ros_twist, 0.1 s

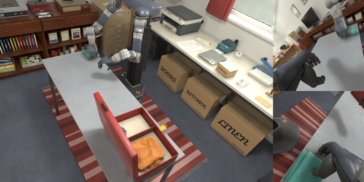R 412 -11 45, -1 -44 -90, 1 90 -44, 49, tips 15 15 124, 21 78 125, 4 79 125, -13 79 121, -28 81 109. L 465 324 137, 14 -16 -98, -65 73 -21, 45, tips 15 -17 124, 21 -77 125, 4 -77 125, -13 -77 122, -27 -79 109. Base. Camera 1088 1464 1120, -49 -55 -68, -82 56 13

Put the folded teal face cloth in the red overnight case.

right_twist: {linear: {x: -0.002, y: -0.008, z: -0.051}, angular: {x: 0.00, y: 0.00, z: 0.00}}
right_gripper: {position: 0.049}
right_thumb: {thumb_x: 0.000, thumb_y: 0.000, thumb_z: 0.000}
right_index: {index_x: 0.000, index_y: 0.000, index_z: 0.000}
right_middle: {middle_x: 0.000, middle_y: 0.000, middle_z: 0.000}
right_ring: {ring_x: 0.000, ring_y: 0.000, ring_z: 0.000}
right_little: {little_x: 0.000, little_y: 0.000, little_z: 0.000}
left_twist: {linear: {x: 0.000, y: 0.000, z: 0.000}, angular: {x: 0.00, y: 0.00, z: 0.00}}
left_gripper: {position: 0.045}
left_thumb: {thumb_x: 0.000, thumb_y: 0.000, thumb_z: 0.000}
left_index: {index_x: 0.000, index_y: 0.000, index_z: 0.000}
left_middle: {middle_x: 0.000, middle_y: 0.000, middle_z: 0.000}
left_ring: {ring_x: 0.000, ring_y: 0.000, ring_z: 0.000}
left_little: {little_x: 0.000, little_y: 0.000, little_z: 0.000}
cmd_vel: {linear: {x: 0.000, y: 0.000}, angular: {z: 0.00}}
